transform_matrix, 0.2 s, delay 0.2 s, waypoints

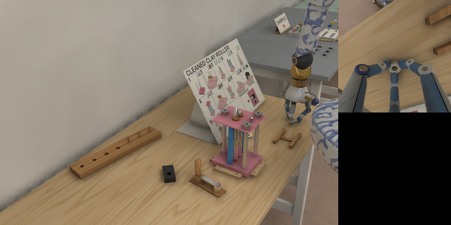R 450 -52 15, 0 1 -100, 48 88 1, 20, tips 0 -18 146, 16 9 146, -16 9 146. Base. Camera -532 914 785, 80 -35 -48, -42 -90 -5
matrix: -0.880 0.476 0.001 0.450 0.476 0.880 0.012 -0.052 0.004 0.011 -1.000 0.015; gripper: 0.020; thumb: 0.000 -0.018 0.146; index: 0.016 0.009 0.146; middle: -0.016 0.009 0.146
base: 0.000 0.000 0.000

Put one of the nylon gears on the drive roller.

matrix: -0.879 0.476 0.001 0.444 0.476 0.879 0.008 -0.034 0.003 0.008 -1.000 0.070; gripper: 0.006; thumb: 0.000 -0.011 0.143; index: 0.006 0.004 0.141; middle: -0.006 0.003 0.141
base: 0.000 0.000 0.001
